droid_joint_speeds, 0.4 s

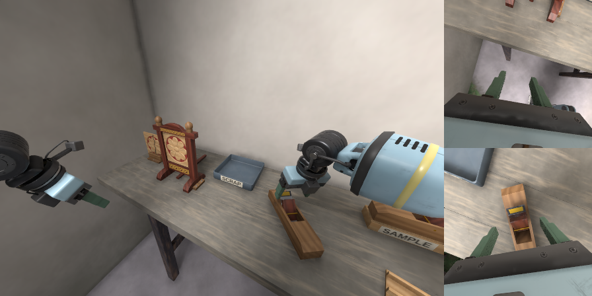R joints 131 16 -97 73 -89 74 31, 650 -46 106, 26 13 -96, 45 -89 0, 88. L joints 81 118 -46 132 99 -58 20, 375 469 149, 43 -3 -90, -6 -100 1, 50. Torso joints 332. Base. Camera 223 34 462, 83 33 -45, 37 -93 0

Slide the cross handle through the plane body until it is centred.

[0.03, -0.02, 0.01, -0.03, 0.15, 0.23, -0.06, 0.20, -0.29, -0.66, 0.02, -0.34, -0.77, 0.28, 0.31, 0.54, 0.000, 0.000, 0.000, 0.000]
